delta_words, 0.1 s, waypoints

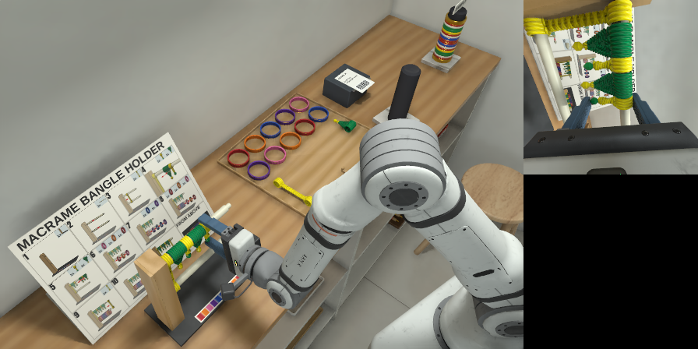R -116 806 529, -75 16 64, -10 -99 13, 66. Base. Camera 1015, 0 76 65, 100 0 0

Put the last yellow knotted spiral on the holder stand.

R away 1 tipaway 0 open 24 B500500500
